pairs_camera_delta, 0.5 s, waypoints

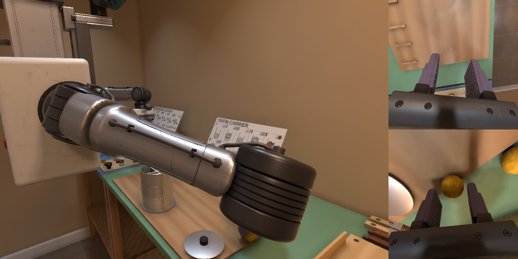R 161 283 656, 3 98 20, 99 -5 9, 42. L -231 7 1085, 12 99 -9, -95 9 -29, 42. Base. Camera 1331, -3 -98 -21

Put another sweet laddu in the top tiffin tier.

R: position x=+0 y=+11 z=+2 rotation rx=+0.1 ry=+0.0 rz=-0.1 grip=-3 | L: position x=+0 y=+0 z=+0 | base forward=+0 left=+0 turn_left=+0.0
